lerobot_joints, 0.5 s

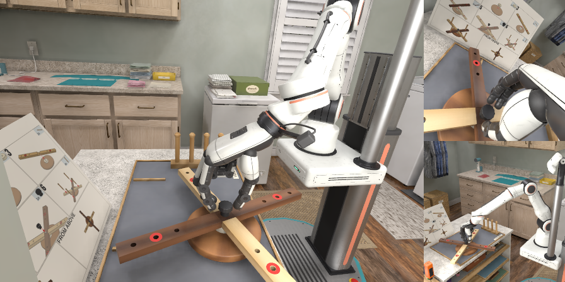R joints -51 22 99 -61 58 76, 541 410 97, 1 0 -100, 97 -23 1, 37, tips 21 37 177, 34 95 178, 9 95 178, -14 57 89, -30 56 83. Torso joints 483. Camera 672 878 448, -17 -91 -39, -98 16 6
{"j1.pos": -50.5, "j2.pos": 22.0, "j3.pos": 99.2, "j4.pos": -60.9, "j5.pos": 58.2, "j6.pos": 75.6, "grip.pos": 27, "thumb_x.pos": 21.2, "thumb_y.pos": 36.5, "thumb_z.pos": 176.6, "index_x.pos": 33.7, "index_y.pos": 95.4, "index_z.pos": 178.3, "middle_x.pos": 9.0, "middle_y.pos": 95.1, "middle_z.pos": 177.7, "ring_x.pos": -13.9, "ring_y.pos": 57.3, "ring_z.pos": 89.1, "little_x.pos": -30.4, "little_y.pos": 55.7, "little_z.pos": 83.0, "t1.pos": 482.6}

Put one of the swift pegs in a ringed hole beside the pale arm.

{"j1.pos": -49.5, "j2.pos": 17.6, "j3.pos": 98.4, "j4.pos": -59.0, "j5.pos": 60.7, "j6.pos": 68.1, "grip.pos": 27, "thumb_x.pos": 21.0, "thumb_y.pos": 37.1, "thumb_z.pos": 177.0, "index_x.pos": 34.2, "index_y.pos": 95.9, "index_z.pos": 178.2, "middle_x.pos": 9.1, "middle_y.pos": 95.2, "middle_z.pos": 177.7, "ring_x.pos": -13.9, "ring_y.pos": 57.4, "ring_z.pos": 93.0, "little_x.pos": -29.8, "little_y.pos": 55.8, "little_z.pos": 84.1, "t1.pos": 482.7}
